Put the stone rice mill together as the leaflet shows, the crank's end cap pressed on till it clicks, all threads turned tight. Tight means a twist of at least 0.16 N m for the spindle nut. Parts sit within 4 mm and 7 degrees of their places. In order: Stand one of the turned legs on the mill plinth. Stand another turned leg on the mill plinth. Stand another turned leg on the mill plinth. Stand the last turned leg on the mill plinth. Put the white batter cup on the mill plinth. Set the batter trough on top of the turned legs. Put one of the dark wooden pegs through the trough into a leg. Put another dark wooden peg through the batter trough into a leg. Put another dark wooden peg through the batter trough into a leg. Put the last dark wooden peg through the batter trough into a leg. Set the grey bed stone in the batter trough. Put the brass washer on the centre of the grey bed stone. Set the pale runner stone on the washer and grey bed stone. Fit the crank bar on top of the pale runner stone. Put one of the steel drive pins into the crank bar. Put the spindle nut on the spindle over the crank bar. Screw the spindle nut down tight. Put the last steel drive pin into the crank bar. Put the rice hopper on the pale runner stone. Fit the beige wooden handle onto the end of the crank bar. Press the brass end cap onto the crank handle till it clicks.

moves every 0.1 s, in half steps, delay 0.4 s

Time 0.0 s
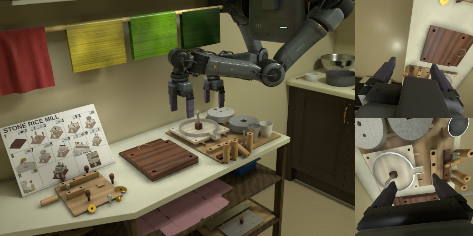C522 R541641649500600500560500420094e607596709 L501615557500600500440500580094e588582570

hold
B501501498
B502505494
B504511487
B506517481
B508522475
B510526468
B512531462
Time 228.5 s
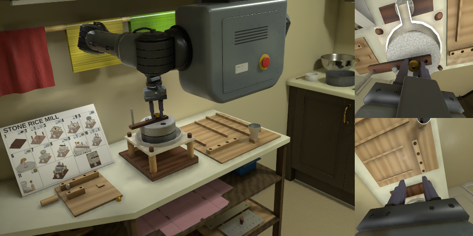C522 R539625628500600500546500411043e604524637 L473633599500600501598500521029e429536546

L500500500500598500500e507474504
L500500500500606500500
L500500500500606500500
L500500500500606500500e514468505
L500500500500606500500
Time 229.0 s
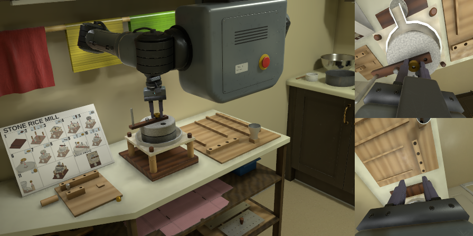C522 R538625628500600500546500411043e604524637 L473633599500600501600500496029e429535546

L500500498500606500500
L500500498500606500500e516470507
L500500498500608500500
L500500498500606500500
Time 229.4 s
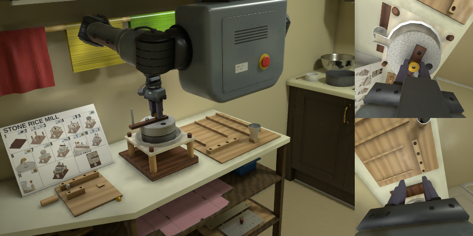C522 R538625628500600500546500411043e604524637 L473633599501600501565500424029e431528548

L500502498500606500500e522468507
L500502498500606500500
L500502498502606500500e511486504
L500502498502608500500e498502499
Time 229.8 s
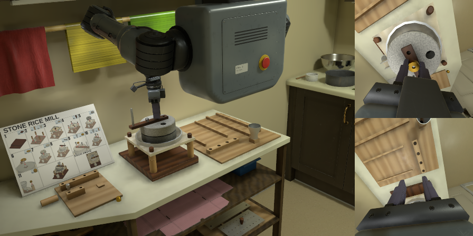C522 R538625628500600500546500411043e604524637 L473633599501600500489500401029e435522549

L500502498500608500500e500502500
L500500498500606500500e498504500
L500502498500606500500e498502500
L500502498500606500500e502498501
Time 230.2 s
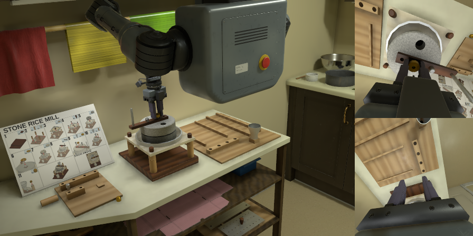C522 R538625628500600500546500411043e604524637 L473633599501600499420500440029e439517550

L500502498500606500500e500500500
L500502498500606500500e500496498
L500502498500606500500e498500499
L500502498500606500500e498502499
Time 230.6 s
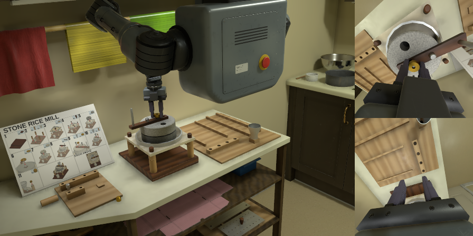C522 R538625628500600500546500411043e604524637 L473633599500600499402500518029e439517551

L500502498500606500500e500500500
L498502499500606500500e498502499
L498502499500606500500e502496500
L498502499500606500500
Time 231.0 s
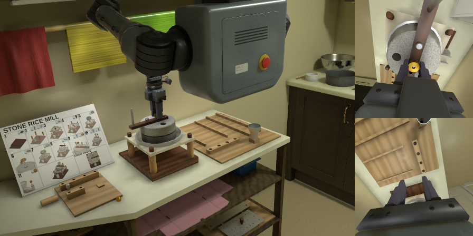C522 R538625628500600500546500411043e604524637 L473633599499600500446500584029e440516551

L498502499500606500500
L498502499500582500500
L498502500500538500500
hold
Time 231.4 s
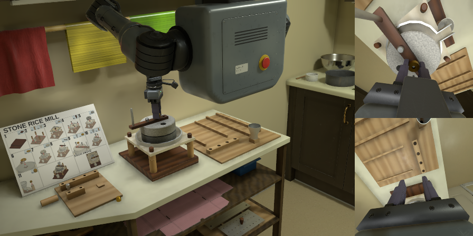C522 R539625628500600500546500411043e604524637 L473633599499600500525500597029e440516551

hold
L498502500500500500510
L498502500500500500509
hold
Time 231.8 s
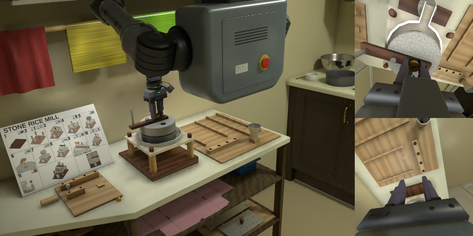C522 R539625628500600500546500411043e604524637 L473633599500600501574500567029e444512551

hold
hold
hold
L502500500500490500500
L502498500500454500500
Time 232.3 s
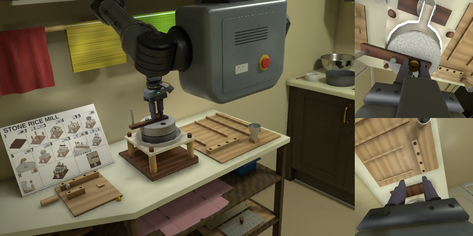C522 R539625628500600500546500411043e604524637 L473633599500600500575500566029e444512551

L500500500500414500500
L498500500500396500500
L500500500500394500500
L500500500500394500500
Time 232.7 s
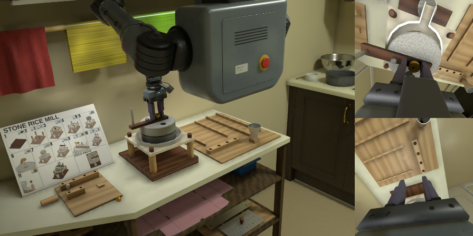C522 R538625628500600500546500411043e604524637 L472633599499600500573500569038e444512551

L500500500500394500500
L500500500500394500500
L500500500500396500500
L500500500498394500500
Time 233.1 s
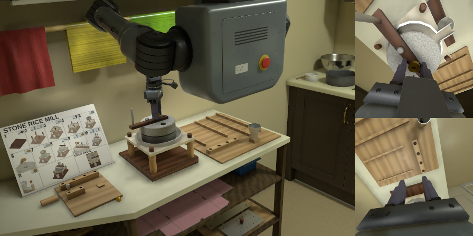C522 R538625628500600500546500411043e604524637 L473633599500600500508500600038e438518550

L500502500498394500500e491524498
L500502500500394500500
L500500500500394502500
L500500500500394500500
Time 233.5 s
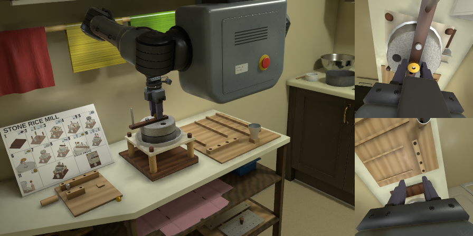C522 R538625628500600500546500411043e604524637 L473633599500600500433500574038e434525549

L500500502500394500500
L500500500500394500500e498508499
L500500500500394500500e498498499
L500500500500396500500e500496498
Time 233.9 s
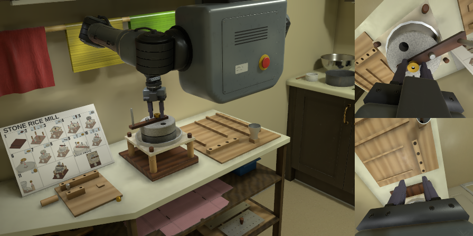C522 R538625628500600500546500411043e604524637 L472633599500600499400500501038e431531548

L500502500498396500500e500502500
L502498500498394500500e500506500
L500498502500394500500e498498499
L500502498500394500500
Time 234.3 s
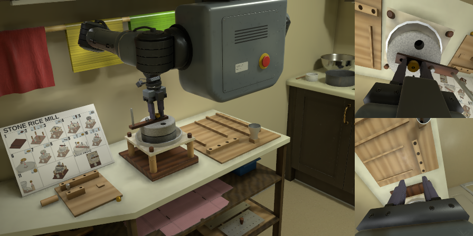C522 R538625628500600500546500411043e604524637 L472633599501600500431500428038e429535547

L500500500500394500500e498498499
L500502500500394500500
L500500500500402500462e500492500
L500500500500440500500
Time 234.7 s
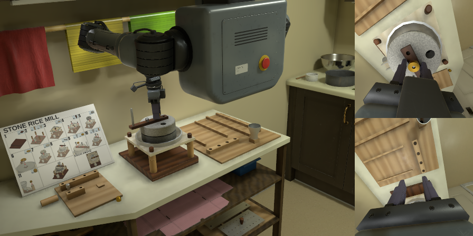C522 R538625628500600500546500411043e604524637 L473633599501600500505500400038e429535547

L500498502500480500500
hold
hold
hold
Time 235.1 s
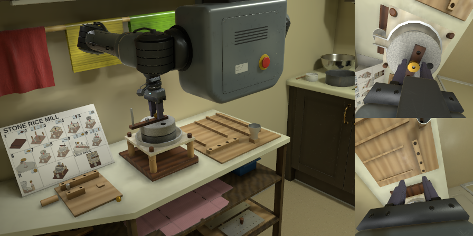C522 R538625628500600500546500411043e604524637 L473633599501600501575500434038e429535546

L500500500500508500500
L500500500500546500500e505484503
L500500500500586500500
L500500498500604500500e512468505
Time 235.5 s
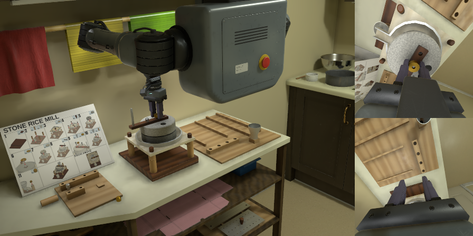C522 R538625628500600500546500411043e604524637 L473633599501600501581500441028e429535546

L500500498500608500500
L500500498500608500500
L500500498500608500500e518468508
L500500498500608500500
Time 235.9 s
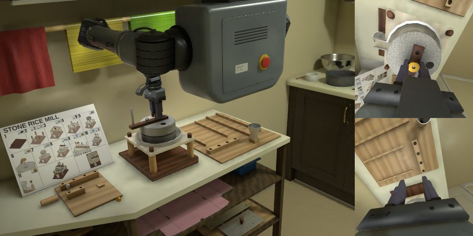C522 R538625628500600500546500411043e604524637 L473633599501600501556500417028e430532547

L500500498500608500500
L500500498500608500500e523470509
L500500498500608500500
L500500498500608500500
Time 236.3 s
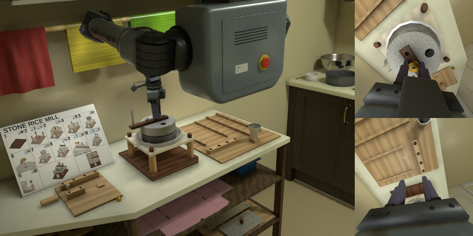C522 R538625628500600500546500411043e604524637 L473633599501600500476500403028e433525548

L500500498502610500500e513484503
L500500498502610500500e500502500
L500500500500610500500e500502500
L500500502500612500500e502498501
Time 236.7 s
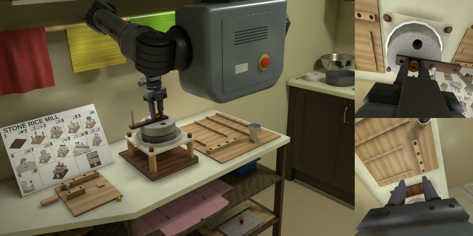C522 R538625628500600500546500411043e604524637 L473633599501600499412500453028e438519550

L500500502502604500500e500498500
L500500500500564500500
L500500500500524500500
L500500500
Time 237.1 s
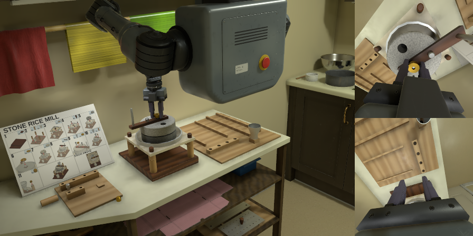C522 R538625628500600500546500411043e604524637 L473633599500600499405500533029e440517551

hold
hold
hold
hold
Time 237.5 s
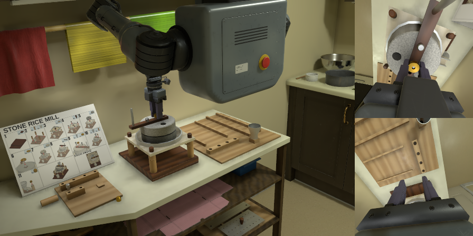C522 R538625628500600500546500411043e604524637 L473633599499600499433500574029e440516551

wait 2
L500500500500544500500e496506499
L500500500500588500500e498506500
L502500500500602500500e500500500
L502500500500596500500e500500500
L502500500500562500500
hold
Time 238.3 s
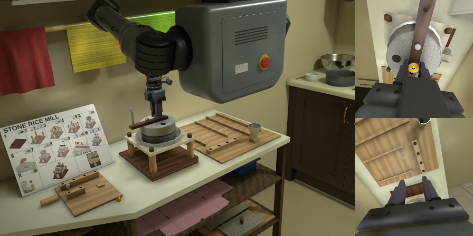C522 R538625628500600500546500411043e604524637 L472633599499600500451500587030e440517551

hold
hold
L500500498500504500517
hold
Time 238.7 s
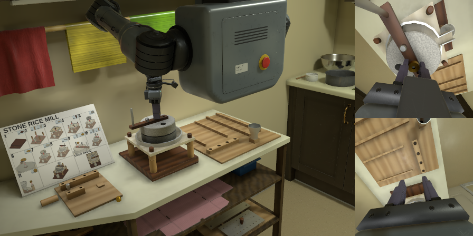C522 R538625628500600500546500411043e604524637 L473633599499600500503500600029e439517551

hold
hold
hold
hold
hold
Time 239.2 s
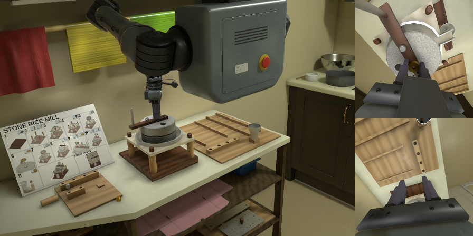C522 R538625628500600500546500411043e604524637 L473633599499600500504500600029e440517551

hold
L500476500
L498448500500498500492
L488424495500490498500
L476412485498480499500
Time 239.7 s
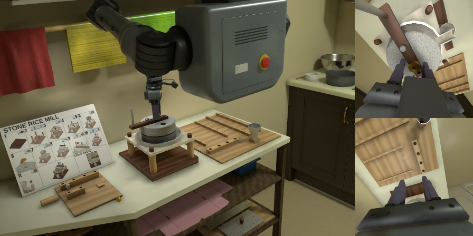C522 R538625628500600500546500411043e604524637 L473633599499600500505500600046e440516551

L454422472500470500500
L435442458500462500500
L420468449498458500500
L415490446498458500500
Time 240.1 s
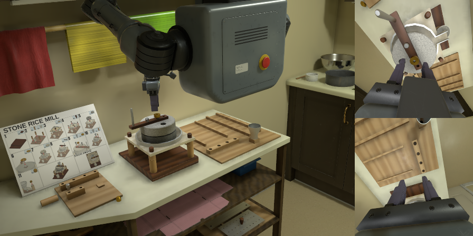C522 R539625628500600500546500411043e604524637 L471620598500600500499500600046e438510547

L413508445500460500500
L413516445500460500500e440530430
L415524446500460500500e443542431
L415528446500460500500e444554427
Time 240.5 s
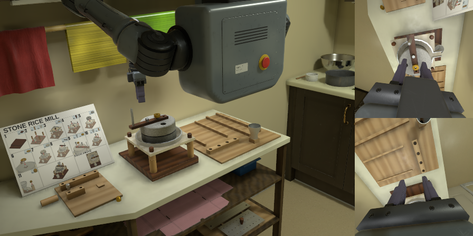C522 R538625628500600500546500411043e604524637 L456609588499600500470500595038e427502532

L415534446498460500500
L416538448498460500500
L418538450500460500500e470540435
L420540449500460500500e472550435
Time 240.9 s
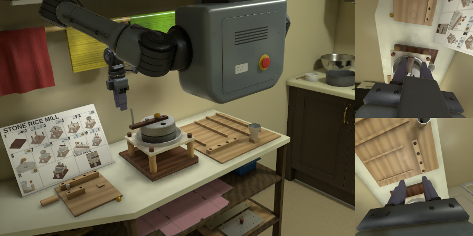C522 R538625628500600500546500411043e604524637 L436613576500600500442499582038e414508516

L420546449500460500500
L423550452500460502500
L425552452500460502500e489544453
L425556454500460500500e490548457
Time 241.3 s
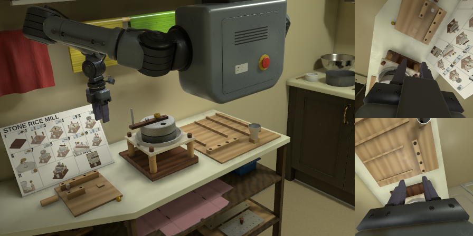C522 R538625628500600500546500411043e604524637 L418622564500600500420500560038e406518501

L430564455500460500500
L433570460500460502500
L442578462500460500500e497550486
L449582467500462500500e501552494
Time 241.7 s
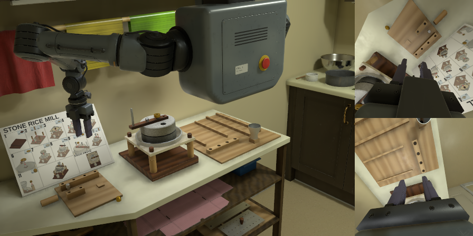C522 R538625628500600500546500411043e604524637 L400633553500600500405500532038e402528489

L461588474500470502500e501550506
L472588484500480502500e503546520
L484574492502490501500
L493552497
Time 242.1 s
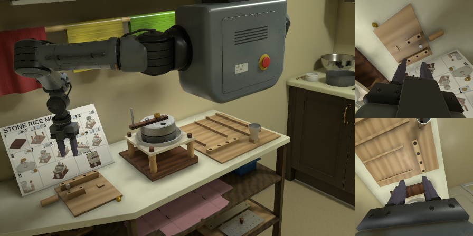C522 R538625628500600500546500411043e604524637 L386650544501600499400501501038e401539484

L498526500500500500500
L500508502
hold
hold
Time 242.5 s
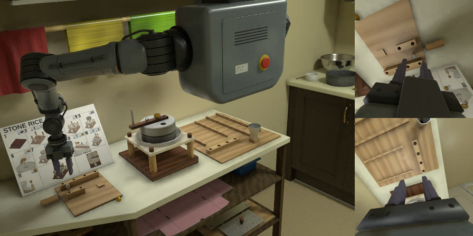C522 R538625628500600500546500411043e604524637 L381667541500600500401500488038e401549488

hold
hold
L502516500
L504532499502500501500
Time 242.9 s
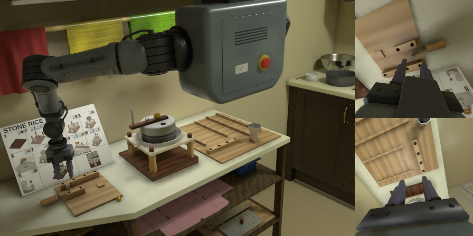C522 R538625628500600500546500411043e604524637 L381669541500600499401500488038e402551489

L506540499
L501538498500500500500
L500530500
L500522500
L498512500
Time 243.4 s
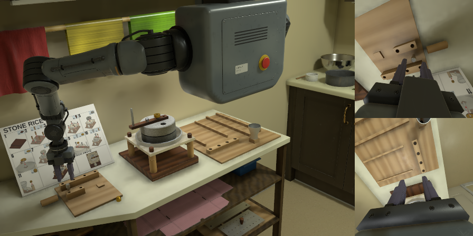C522 R538625628500600500546500411043e604524637 L381673541500600500401500488038e402553490

hold
hold
L500498500500500500462
hold
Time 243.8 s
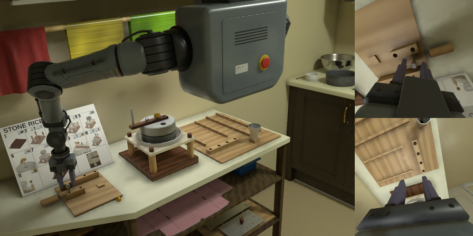C522 R538625628500600500546500411043e604524637 L381680540500600500401500488038e403557492

L500500500
hold
hold
hold
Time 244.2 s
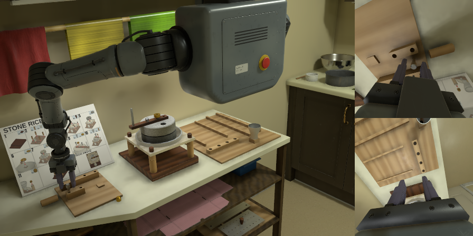C522 R538625628500600500546500411043e604524637 L381680540500600500401500488038e403557493

hold
hold
hold
hold
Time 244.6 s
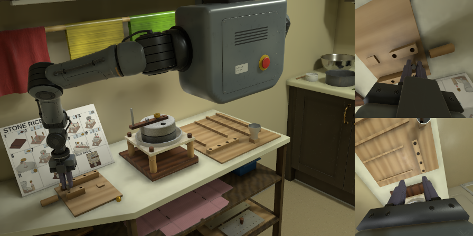C522 R538625628500600500546500411043e604524637 L381680540500600500401500488015e403557492

L503476505
L510452514500502500500
L518438535500510500500
L533436552500518500500
L544438566500522500500
L549442569500524498500
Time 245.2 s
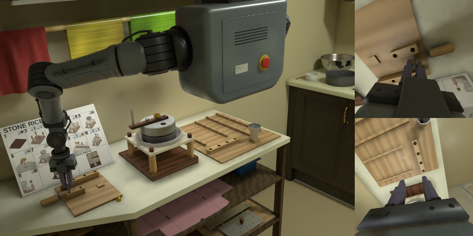C522 R539625628500600500546500411043e604524637 L382678541500600500401500488014e403556492

L553444568500526498500
L555446569500526500500e508466550
L559448566500526500500
L560448564500526500500
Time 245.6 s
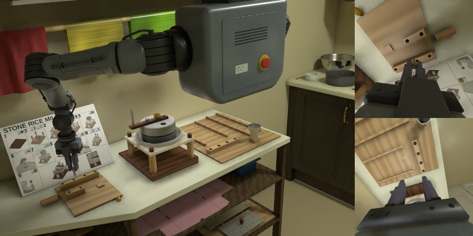C522 R538625628500600500546500411043e604524637 L388664551500600501400500500014e402549494

L563448559500526500500
L567448558500526500500
L569448556500526498500
L570448553500526498500
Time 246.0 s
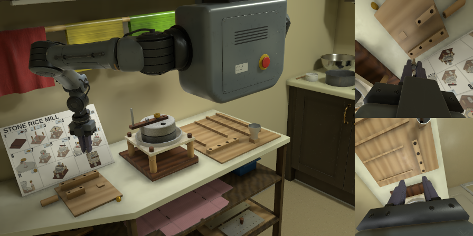C522 R538625628500600500546500411043e604524637 L401652567500600501402500520014e403542504

L573446548500526500500
L577448546500526500500
L578450543500526500500
L580450541500526500500e531464546
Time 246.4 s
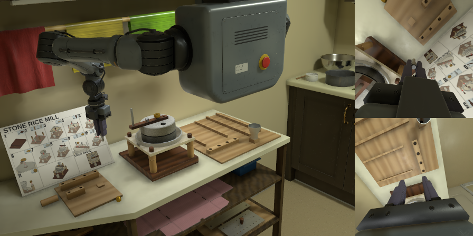C522 R538625628500600500546500411043e604524637 L416640580500600501408500540014e407537514

L583452536500526500500
L584454534500526500500
L587460531500526498500
L591464528500526498500
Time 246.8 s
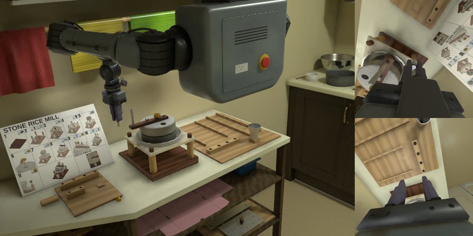C522 R538625628500600500546500411043e604524637 L432629590500600501418500557014e412531525

L596472524500526500500e552464547
L598482522502526500500e559462548
L590506516500520500500
L578528510500512500500
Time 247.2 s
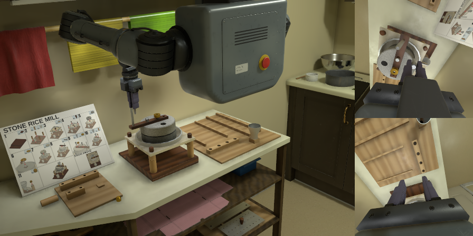C522 R538625628500600500546500411043e604524637 L451619598501600501431500573015e420524535

L553540508
L526540504
L508526500
hold
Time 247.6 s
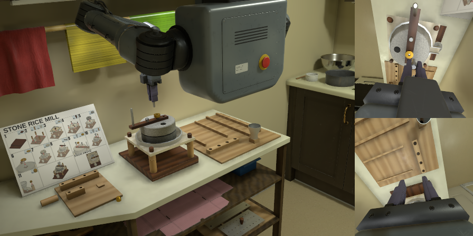C522 R538625628500600500546500411043e604524637 L472616602500600501446500584015e432519546

hold
hold
L500500500
hold
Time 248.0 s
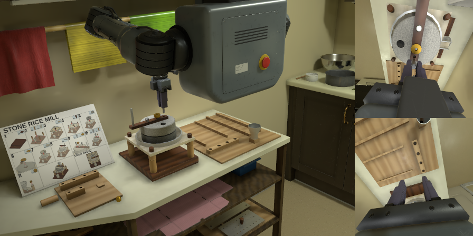C522 R538625628500600500546500411043e604524637 L480623603501600501448500585015e437524551

hold
L498510500500502498500
L496518501
L498520500
L500520500
L500528498
L500534500
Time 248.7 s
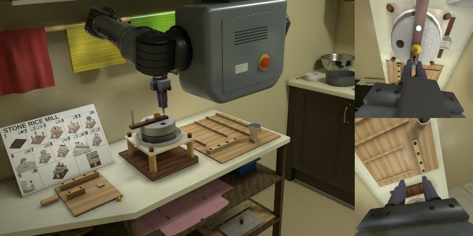C522 R538625628500600500546500411043e604524637 L480624603501600501448500586015e436524551

L500528500
L500518500
L500510500
hold
